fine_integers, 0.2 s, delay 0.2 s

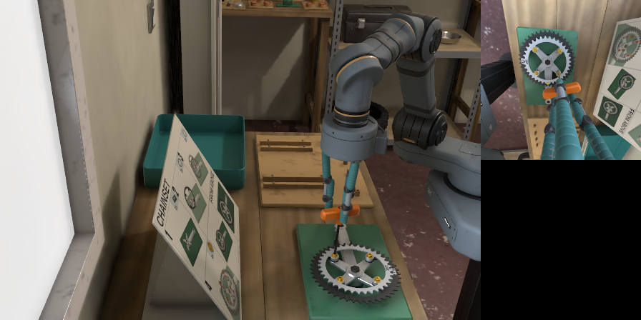R 430 202 169, -1 1 -100, 71 71 0, 27. Base. Camera 652 1112 799, -2 -87 -49, -100 1 2
42992,20199,16896,-11963,-28950,-104,2676,0,0,0

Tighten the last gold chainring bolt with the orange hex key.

42603,20277,16694,-20126,-24013,-35,0,0,-20,0
